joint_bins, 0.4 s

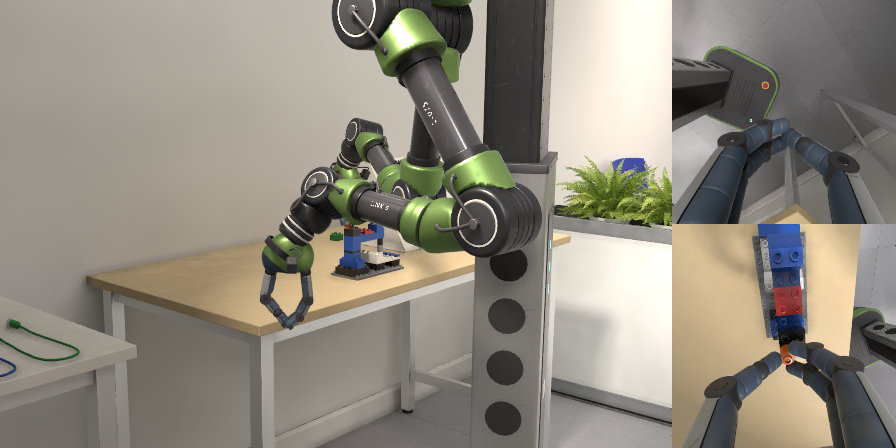R joints 52 5 113 16 -83 156, 373 -555 931, -4 2 -100, -90 43 4, 4, tips 0 -10 145, 12 13 146, -12 9 146. L joints -27 -43 140 -30 -70 -129, 253 192 882, 0 0 -100, 94 35 0, 0, tips 0 6 144, 12 -3 146, -12 -3 146. Torso joints 661. Base. Camera -267 1553 1310, 30 -94 -17, -95 -30 0

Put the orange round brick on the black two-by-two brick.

128 129 128 129 126 129 0 128 127 129 128 127 127 128 129 128 128 128 128 128 128 128 0 128 128 128 128 128 128 128 128 128 128 128 128 128
